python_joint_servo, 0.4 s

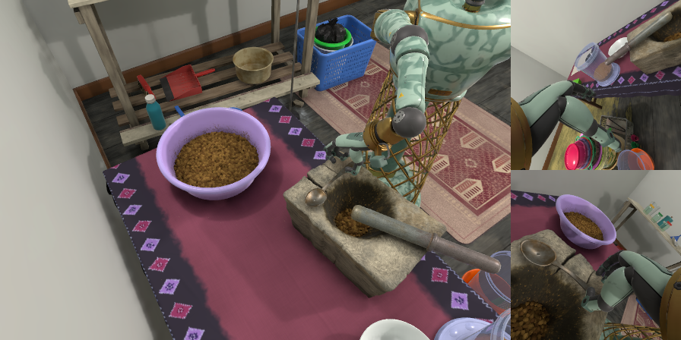R joints 116 -5 -6 42 -25 -88 130, 485 -260 160, 15 -4 -99, -54 -84 -5, 15, tips 14 20 91, 14 59 91, 5 37 62. L joints 147 38 63 110 100 71 -113, 407 125 278, 0 0 -100, -100 0 0, 81, tips 13 10 103, 18 -89 104, 3 -89 105. Torso joints 555. Camera 993 -327 770, -59 -16 -79, -23 97 -3
right.servo_j([2.030, -0.090, -0.107, 0.732, -0.428, -1.542, 2.276])
right.gripper.move(0.015)
right.move_thumb(0.014, 0.020, 0.091)
right.move_index(0.014, 0.059, 0.091)
right.move_middle(0.005, 0.037, 0.062)
left.servo_j([2.558, 0.670, 1.092, 1.923, 1.737, 1.241, -1.981])
left.gripper.move(0.081)
left.move_thumb(0.013, 0.010, 0.103)
left.move_index(0.018, -0.089, 0.104)
left.move_middle(0.003, -0.089, 0.105)
torso.move(0.555)

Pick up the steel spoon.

right.servo_j([2.023, -0.100, -0.104, 0.735, -0.422, -1.529, 2.295])
right.move_middle(0.006, 0.036, 0.062)
left.servo_j([2.559, 0.672, 1.093, 1.921, 1.739, 1.243, -1.984])
